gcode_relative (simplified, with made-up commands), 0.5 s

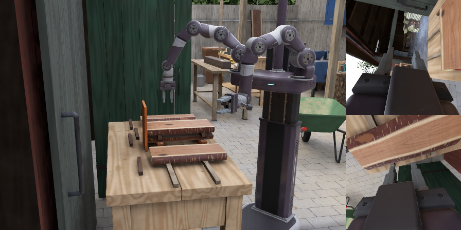R 306 -547 142, -1 0 -100, 70 -72 -1, 36. L 529 0 235, 100 1 -1, -1 0 -100, 46. Base. Camera 1862 907 630, -71 -65 -26, -67 74 0

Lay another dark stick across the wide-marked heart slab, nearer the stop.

T1 G91 G1 X0.3 Y0.3 Z0.1
T2 G91 G1 X-0.3 Y0.4 Z0.0 A-0.3 B-0.2 C0.0 S46.4
M100 (base) 28.5 -74.6 13.5
